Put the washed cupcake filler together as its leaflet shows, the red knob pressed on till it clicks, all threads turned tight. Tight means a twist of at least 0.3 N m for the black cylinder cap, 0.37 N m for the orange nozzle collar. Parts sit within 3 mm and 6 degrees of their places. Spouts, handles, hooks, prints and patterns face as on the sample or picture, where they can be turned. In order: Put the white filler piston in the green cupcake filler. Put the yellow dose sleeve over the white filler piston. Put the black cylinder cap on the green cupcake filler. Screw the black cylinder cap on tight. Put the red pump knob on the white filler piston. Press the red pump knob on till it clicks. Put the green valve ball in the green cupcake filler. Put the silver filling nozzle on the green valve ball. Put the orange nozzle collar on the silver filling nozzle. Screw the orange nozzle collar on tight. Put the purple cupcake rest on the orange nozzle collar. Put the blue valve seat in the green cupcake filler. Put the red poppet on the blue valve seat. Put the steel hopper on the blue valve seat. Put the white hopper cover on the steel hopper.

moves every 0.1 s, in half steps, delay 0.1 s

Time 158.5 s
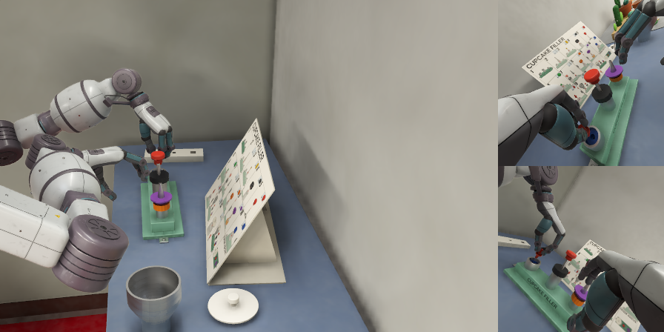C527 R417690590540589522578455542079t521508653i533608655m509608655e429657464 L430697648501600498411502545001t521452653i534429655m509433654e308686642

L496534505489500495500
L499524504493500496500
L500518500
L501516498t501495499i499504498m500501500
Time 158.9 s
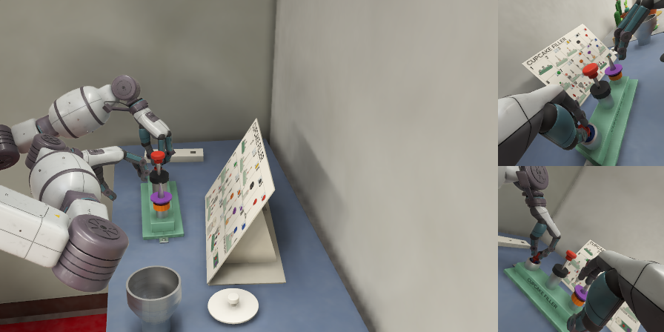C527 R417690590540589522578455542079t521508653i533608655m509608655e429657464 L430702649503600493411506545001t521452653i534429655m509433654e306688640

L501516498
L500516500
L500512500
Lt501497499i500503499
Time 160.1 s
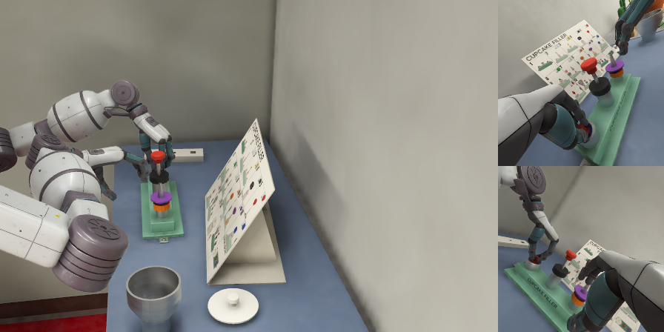C527 R417690590540589522578455542079t521508653i533608655m509608655e429657464 L430705648504600493409506541004t521454653i534428654m509432654e305690639

Lt500502500i500499500m500498500
Lt500505500i500495500m500493500
Lt500509500i500490500m500487500
Lt501512500i500486500m500484500
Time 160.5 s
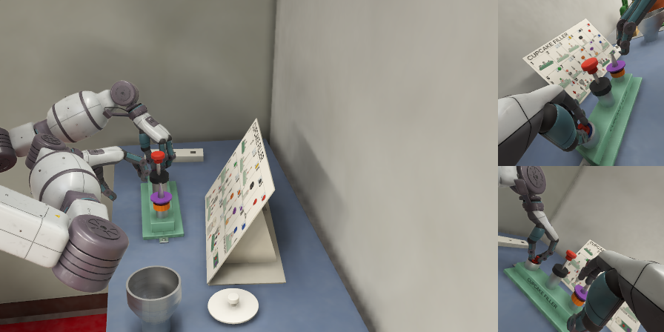C527 R417690590540589522579455542079t521508653i533608655m509608655e429657464 L430705648504600493409506540016t521457653i534420654m509422654e304690639

Lt501513500i500490500m500489500
R505498489499502502500t500496500i500504500m500503500 L497490503501500498500t501513500i500498500m500497500
R514494467503504505500t500493500i500507500m500507500 L493474508499498496500t500505500i500503500m500502500
R527488439505506510500t500490500i500510500m500510500e503490428 L486464525500496485500t500499500i500504500
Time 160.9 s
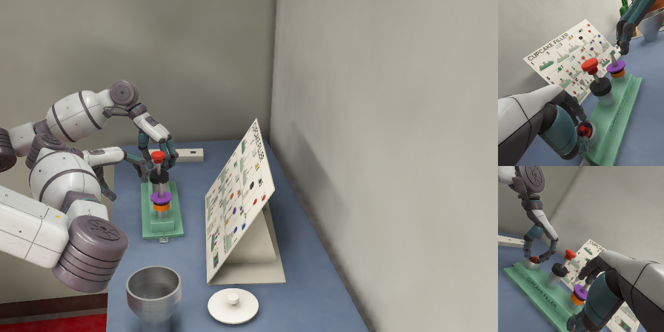C527 R419689586538590522580456541089t521504654i533613655m509613655e429657461 L429701650506600493408508539034t522470653i534416655m509416654e304690639

R537486413506506514500t500489500i500510500m500511500e504482397 L474474551499494475500e455514490
R543482400507508519500t500489500i500510500m500511500e499476379 L463490574499492468500t500497500e439522479
R544484396509508519500t500489498m500511499e491478370 L456504591496492465500e439526475
R546482397509510519500t500492498i500505499m500509499e486470368 L455512599493490467500e449522474
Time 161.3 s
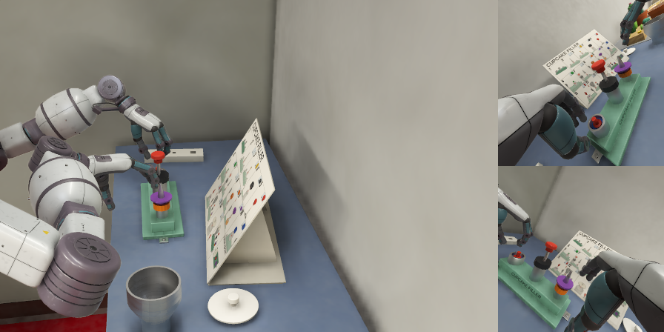C527 R426686569529592525586463535113t521491653i534625655m509625655e429653438 L424699662525597493410526535030t522467653i534417654m509417654e294693636

R544486396507510519500i500505499e479468368 L457520602488490469500
R547484395507508519500e473460368 L464518591489490476500
R547488395509508519500e465456368 L472516571490492484500
R547490393509508519500e458452370 L483512543494496492500
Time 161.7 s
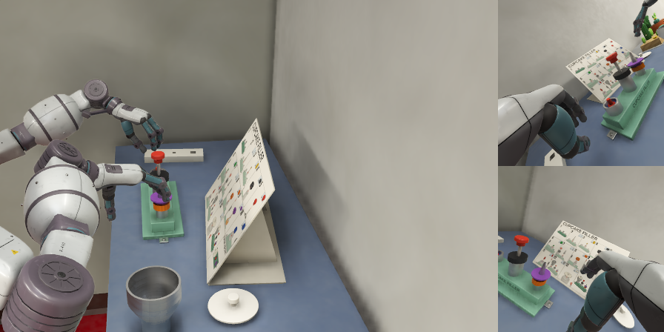C527 R435684546517594529593475527119t521486652i534630654m509631654e423646412 L416702681543590487414545526029t522467653i534417654m509417654e288696632

R547488393509510519500e450448374 L492502519
R547490393509508519500e444444381
R547492395509508519500e438442387 L500500500
R545498394509508519500e434442394
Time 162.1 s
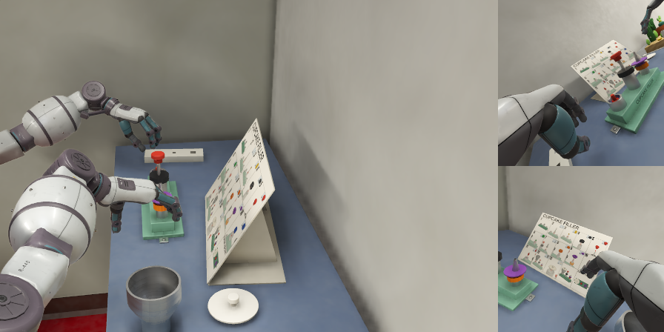C527 R443682528507594533597485521119t521486652i534630654m509631654e412635387 L416703682543589487415545526029t522467653i534417654m509417654e288696632

R545502399509508519500e434444407
R539512414507508517500e443456426
R530518436506506514500
R518518462503504509500
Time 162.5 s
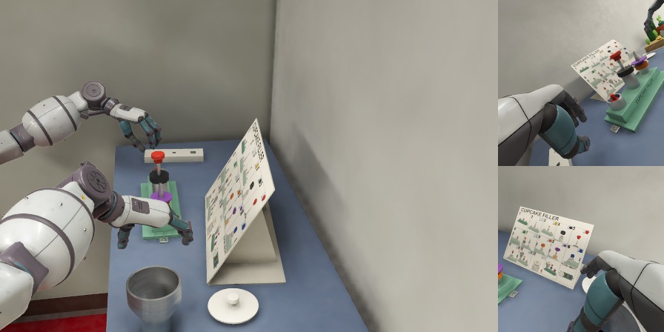C527 R450683511498592538599495516119t521486652i534630654m509631654e401626372 L416702682543589487415545526029t522467653i534417654m509417654e288696633

R509512484
R502504499
hold
hold
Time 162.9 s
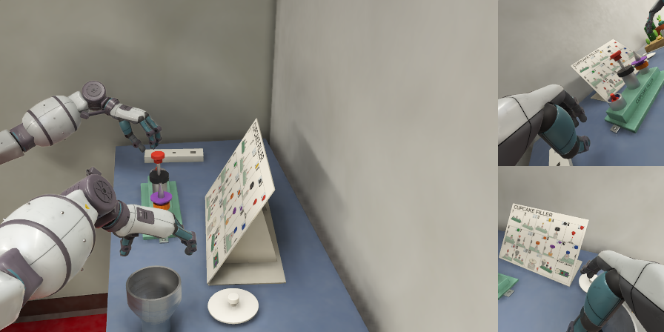C527 R451685509497592539599497515119t521486652i534630654m509631654e400625371 L416703682543589487415545526029t522467653i534417654m509417654e288696633

hold
hold
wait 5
R503496476500492500500
R506492447500484500500
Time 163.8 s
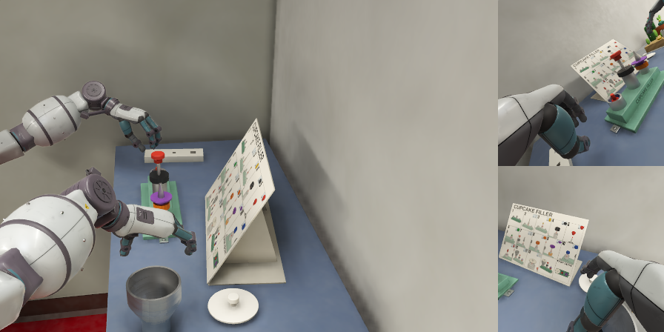C527 R451685508496592538599497517119t521486652i534630654m509631654e399625370 L416703682543589487415545526029t522467653i534417654m509417654e288696633

R509490417500474500500
R508494404500468500500
R509502415500472500500
R508508438502478501500
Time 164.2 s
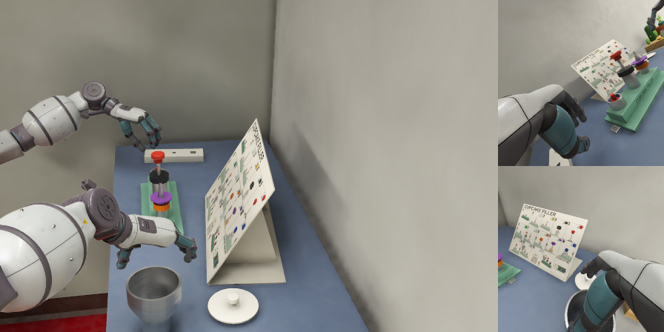C527 R452684493490592537594497533119t521486652i534630654m509631654e386614358 L416702682543589487415545526029t522467653i534417654m509417654e289696633

R505510468502488501500
hold
hold
hold
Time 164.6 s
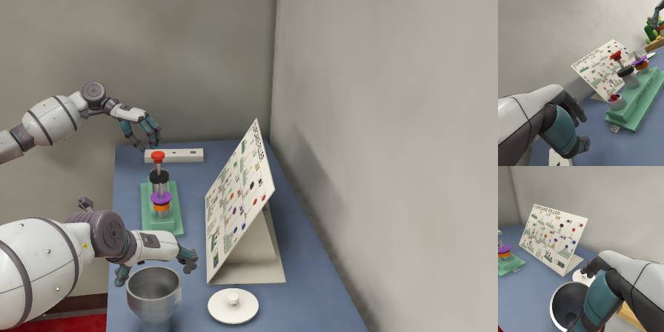C527 R453685487487592537592497540119t521486652i534630654m509631654e383612356 L416703682543589487415545526029t522467653i534417654m509417654e288696633

hold
hold
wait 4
R499520504
R498538508
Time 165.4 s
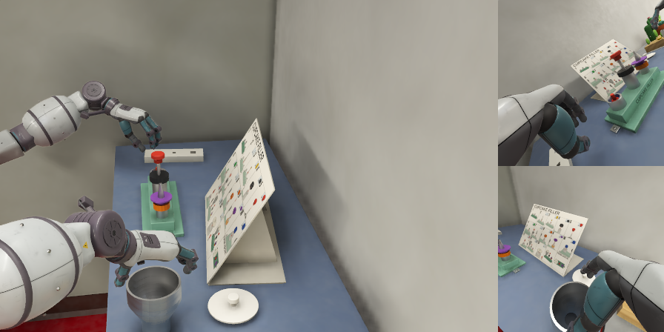C527 R453685487487592537592497540119t521486652i534630654m509631654e383613356 L416703682543589487415545526029t522467653i534417654m509417654e289696633

R495548509
R498540508
R498536506
R498532506
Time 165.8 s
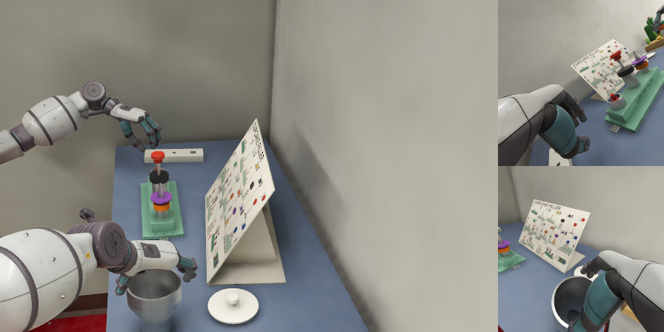C527 R453695489487592537592497540119t521486652i534630654m509631654e385616358 L416703682543589487415545526029t522467653i534417654m509417654e288696633

R499520504
hold
hold
hold
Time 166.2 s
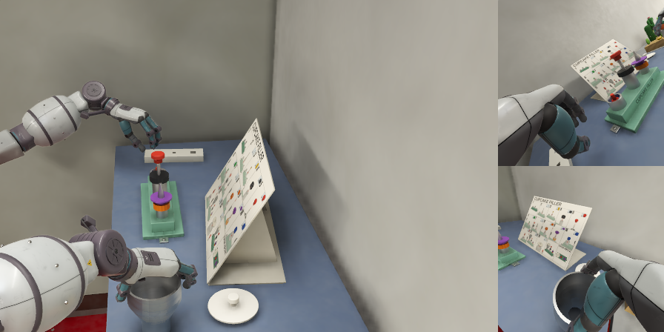C527 R452697489487592537592497540119t521486652i534630654m509631654e385618358 L416703682543589487415545526029t522467653i534417654m509417654e288696633

Rt500508502m500498500
Rt500511502m500494500
hold
Rt500502500m500494500
Rt500506501i500496501m500497500
Rt500516503i500492503m500493501
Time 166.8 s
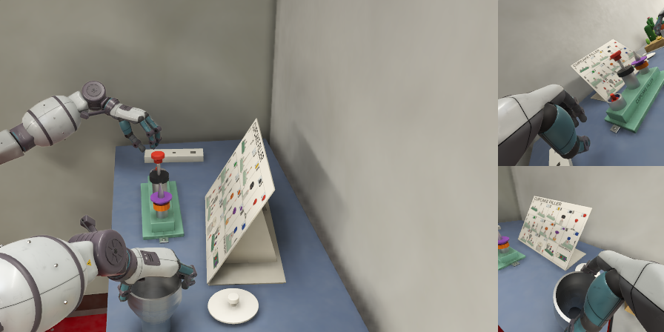C527 R452697489487592537592497540116t521492652i534630654m509626654e385618358 L416703682543589487415545526029t522467653i534417654m509417654e288696633

Rt500526503i499489503m500489501
Rt500528503i499489503m500487501
R500496500i499487504m500485501
R501476504
R499450510t501526502e502480499
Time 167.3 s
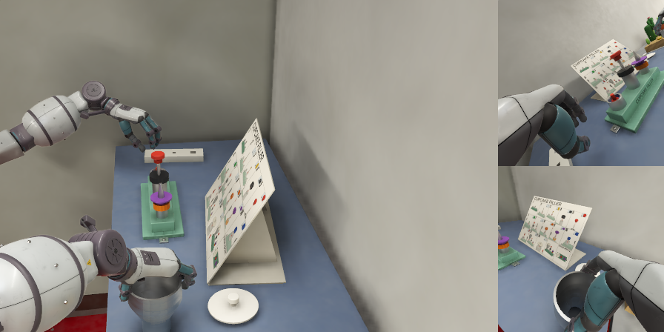C527 R452696489487592537592497540113t520494653i534629654m509626654e385617358 L416703682543589487415545526029t522467653i534417654m509417654e288696633

R499424531500498500500t502527502
R498412554
R500418577500496500500
R504426589
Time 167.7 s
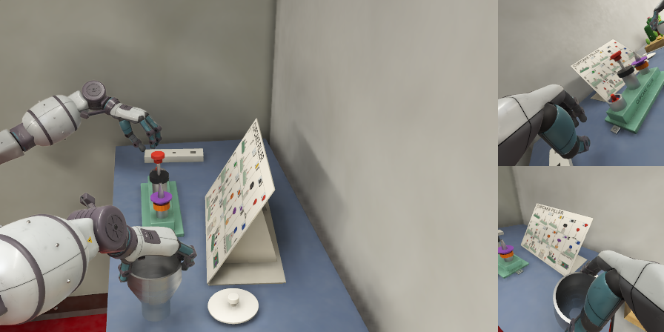C527 R452683496487592537591497540113t520493653i534628654m509625655e391616362 L416702682543589487415545526029t522467653i534417654m509417654e288696633

R506436598500496500500
R508442603e581516571
R510450603500496500500t503528502i498488503m500488500e582514579
R514452607e581514585
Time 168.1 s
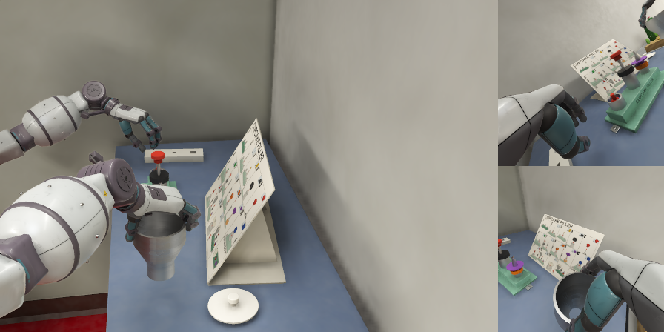C527 R454669518486592536590497543113t520493653i534628654m509625655e406619375 L416703682543589487415545526029t522467653i534417654m509417654e288696633

R516458607501496498500e577514590
R516460607e573510595
R516464607500498500500e570508599
R515464609500498500500e565504601
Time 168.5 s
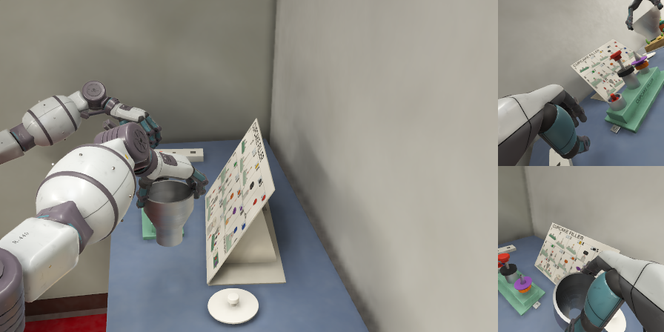C527 R456663537485592535589497545113t521493652i534628654m508625655e421622394 L416703682543589487414545526029t522467653i534417654m509417654e288696633

R516466612501496498500e560502604
R516470612e553500606
R514474611500498500500e547498606
R512474610502498501500e543496607
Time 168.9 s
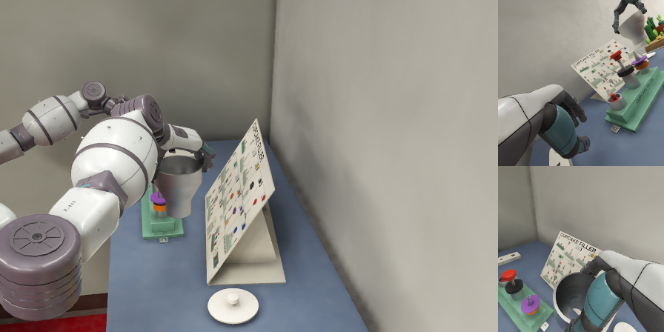C527 R460657559484592535588497547113t521493652i534628654m508625655e433622416 L416703682543589487414545526029t522467653i534417654m509417654e288696633

R512476610502496499500e536494607
R510482612e531496610
R507480613501498498500e526494613
R501484613501498498500e520494613
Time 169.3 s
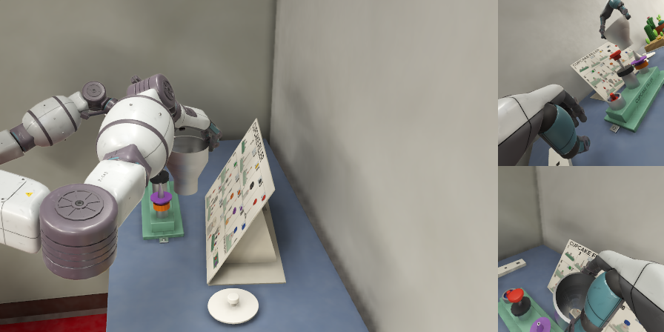C527 R462652582483592535587497549113t521493652i534628654m508625655e439620438 L416702682543589487415545526029t522467653i534417654m509417654e289696633

R497492614e514496611
R492490615501498498500e511494610
R485496612500496500500e505496608
R477500610e499500606
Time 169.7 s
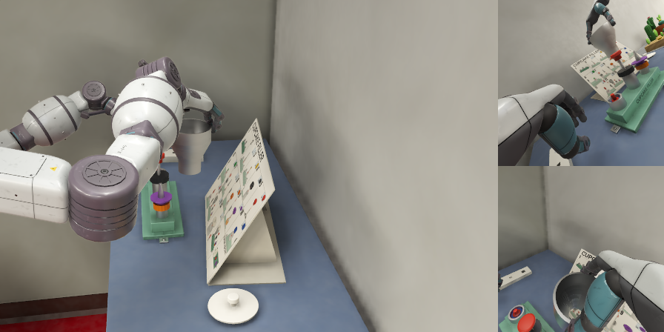C527 R461650605483592534586498550113t521493652i534628654m508625655e442619461 L416703682543589487415545526029t522467653i534417654m509417654e288696633

R469502610502498499500e492500602
R460508605502498499500e489502599
R448520597e485508592
R439526590501498498500e482514587
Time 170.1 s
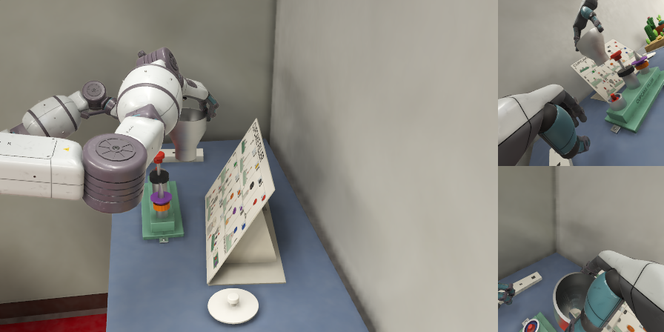C527 R453653629481592534585498552113t521493652i534628654m508625655e440620481 L416703682543589487414545526029t522467653i534417654m509417654e288696633

R429534581501498498500e479520575
R423544568502496499500e478526566
R422556551e479532550
R426560538e480536538
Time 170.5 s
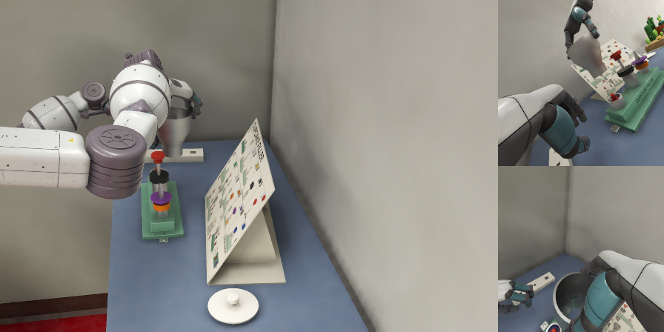C527 R438661644481592534584497554113t521493653i534628654m508624655e435624495 L416703682543589487415545526029t522467653i534417654m509417654e288696633

R445560523500498500500
R465552510
R487526502500498500500
Rt503529503i498489503m502489500
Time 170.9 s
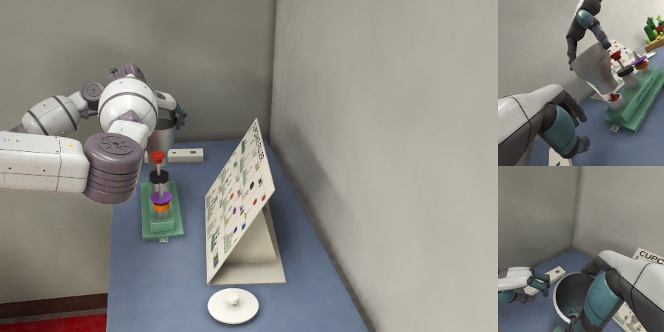C527 R430671647481592534584497555113t521493653i534628654m508624655e433631498 L416703682543589487415545526029t522467653i534417654m509417654e288696633

R501498498
hold
hold
R499516498502500499500
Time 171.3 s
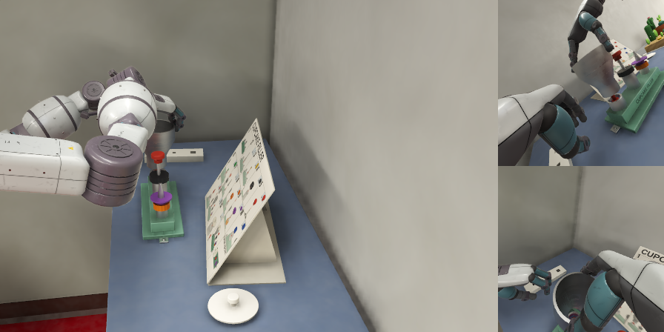C527 R430671647481592534583497555113t522493653i534628654m509624655e433631498 L416703682543589487415545526029t522467653i534417654m509417654e288696633

R499530498505500497500
R499536496
R501522498502500499500
R498520499e499506498
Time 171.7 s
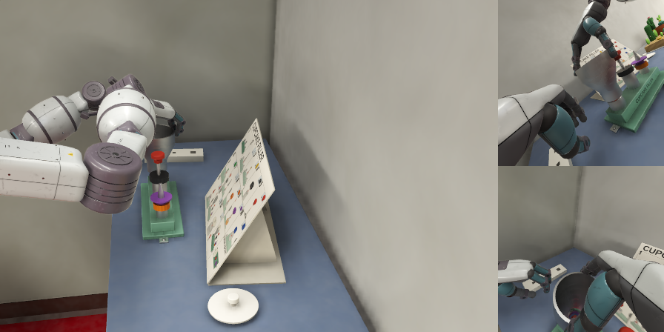C527 R430677646482592536583495555113t522493653i534628654m509624655e432635496 L416703682543589487415545526029t522467653i534417654m509417654e288696633

R498524499e498508499
R500522500e496510499
R500520500e496512499
R500510500e498506499
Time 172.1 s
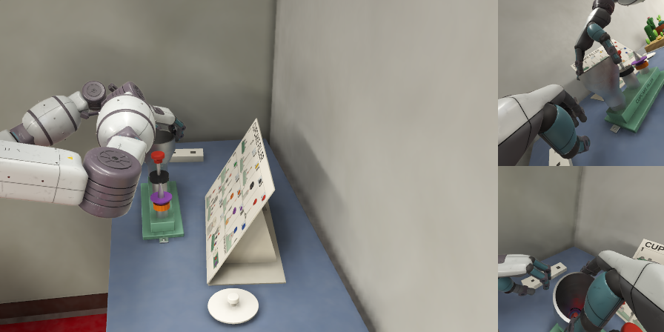C527 R430682647483592536583494555113t522493653i534628654m509625654e431637496 L416703682543589487415545526029t522467653i534417654m509417654e288696633

Re500502500
Rt501529502i497489503
R498500499
hold
hold
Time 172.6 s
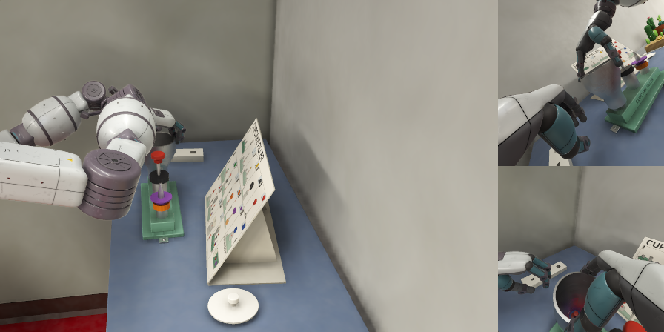C527 R430683646482592536583494555113t522493653i533629654m509626654e431637496 L416703682543589487415545526029t522467653i534417654m509417654e288696633

hold
R500502500t500514502i499494502m501494501
Rt500499500i500501500m500499500
Rm500501500
hold
Rt500500501i500501499m500501500
Rm500501500
Rt500496499m500504500
Rt500496499
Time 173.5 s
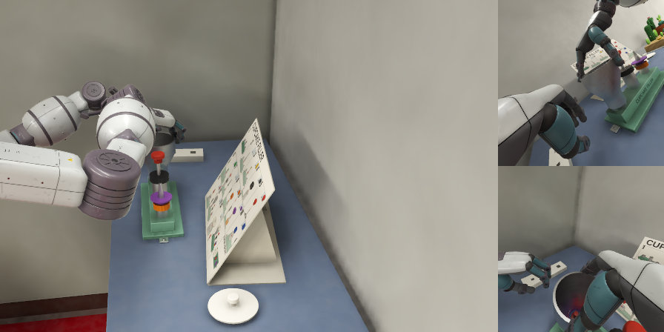C527 R430682646482592536583494555119t522488652i534630654m509628654e431637496 L416703682543589487415545526029t522467653i534417654m509417654e288696633

hold
Ri499501500
Rt500501500
hold
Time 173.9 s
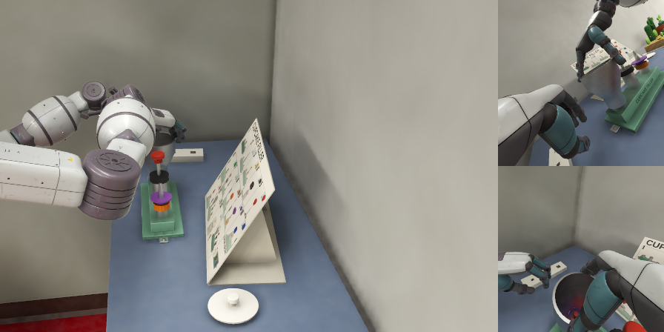C527 R430683646482592536583494555119t522485651i533630653m509631654e431638496 L416703682543589487415545526029t522467653i534417654m509417654e288696633

hold
R500498500
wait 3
Ri500499500
hold
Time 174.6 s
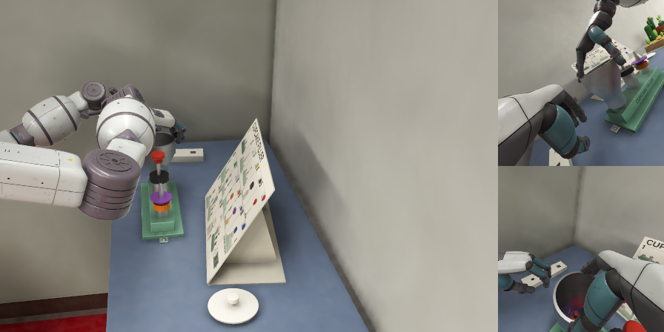C527 R430683646482592536583494555119t522486652i533630653m509631654e431638496 L416703682543589487415545526029t522467653i534417654m509417654e288696633

Ri501499500
hold
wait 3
R500490500
R500470500
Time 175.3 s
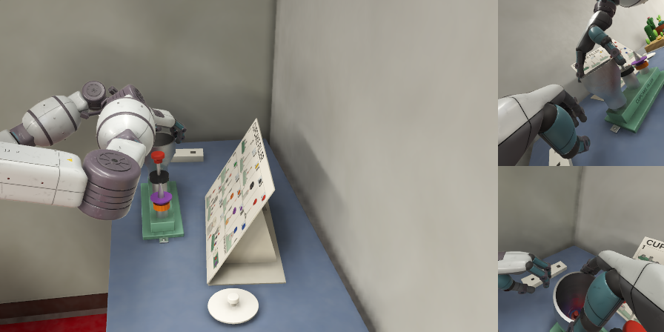C527 R429682646482592536583495555119t522486652i534629653m509631654e431637496 L416703682543589487415545526029t522467653i534417654m509417654e288696633

R500454500
R500450500e508470500
R500462500e508474500
R500478500
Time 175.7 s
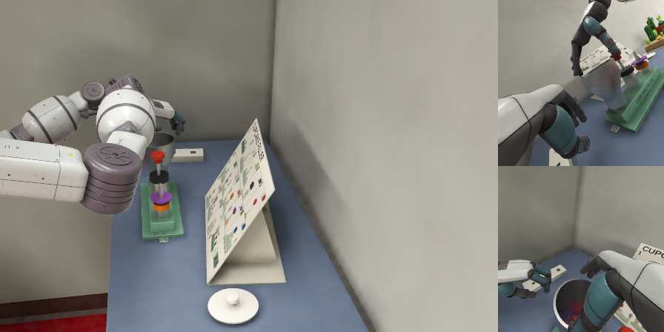C527 R430673646482592536583494555119t522486652i534629653m509631654e433632497 L416702682543589487415545526029t522467653i534417654m509417654e289696633

hold
hold
hold
R501498496t500502501i500499501m500499500
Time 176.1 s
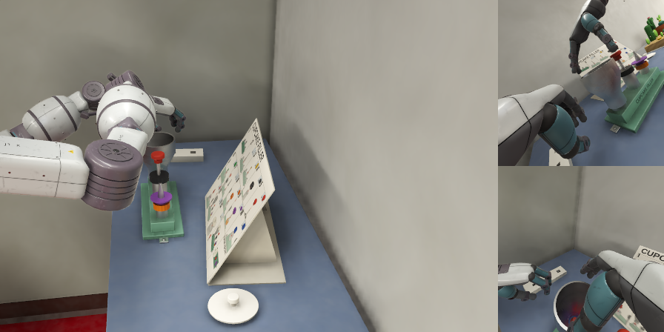C527 R430673646482592536583494555119t522486652i534629653m509631654e433632497 L416703682543589487415545526029t522467653i534417654m509417654e288696633

R508490480500502500500t500510502i500492501m500496500
R517480457500504500500t500513501i500489501m500492500
R529482425500506500500t500514501i500488500m500490500e521492431
R536492402499508502500t500511500i500490500m501489500e522496406
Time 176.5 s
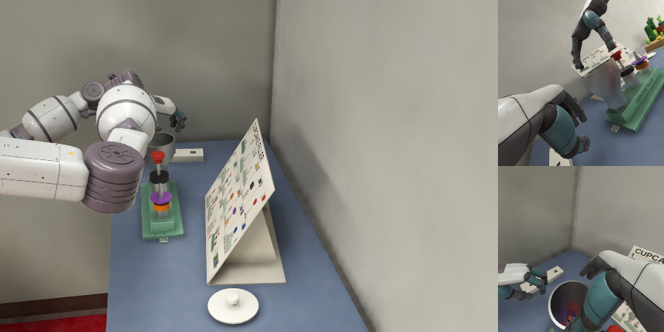C527 R432670639483592536585494553101t522499653i534618655m509623654e435631489 L416703682543589487415545526029t522467653i534417654m509417654e288696633

R541502387499508502500t500510500i500490500m500489500e520502393
R537508384499508502500t500511500i500489500m500489500e515506390
R535512385499508502500t500511500i500489500m500489500e511506388
R534512387499510502500t500511500i500489500m500489500e506506391
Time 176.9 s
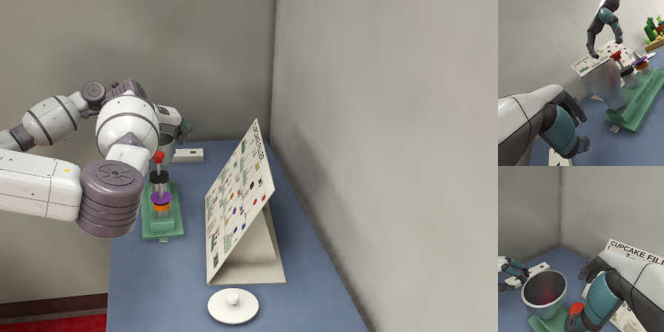C527 R441671613485591538588495547071t522514653i534603655m509607654e438632467 L416703682543589487415545526029t522467653i534417654m509417654e289696632

R533516385498510501500t500509500i500489500m500489500e500506389
R533518385498508501500t500509500i500489500m500489500e494504389
R533516385499508504500t500508500i500495500m500489500e490500388
R533518385499508504500t500502500i500495500m500495500e486500389
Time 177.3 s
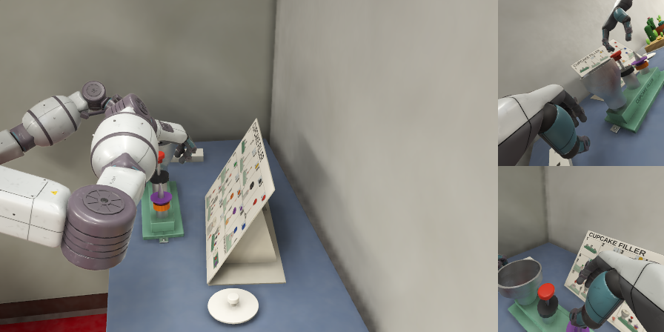C527 R448674590487591539591496541048t522524653i534592655m509593654e437633445 L416702682543589487415545526029t522467653i534417654m509417654e289696633

R533522385499508502500t500502500i500498500m500495500e479500391
R534522387498508501500m500499500e474498394
R536520388499510502500t500509498i499496499m500496499e469494395
R536524388499510502500t500502500i500499500m500498500e466494398
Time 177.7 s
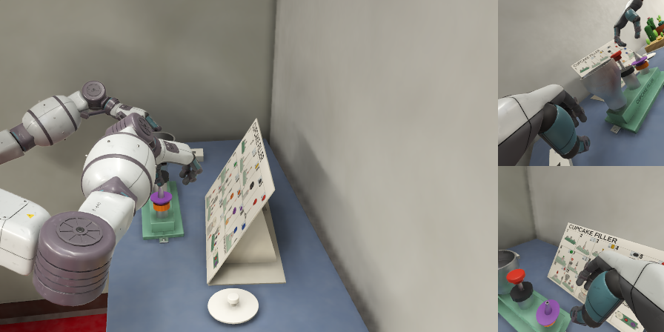C527 R454678571488591539593497536043t522527653i534589654m509591654e432633423 L416702682543589487415545526029t522467653i534417654m509417654e289696633

R536526388499508502500t500505499i500497499m500497499e463492401
R539524391499508502500t500497501i500502501m500500501e460490404
R541526391499508502500i500502500e458488410
R543528392498508501500e457488416
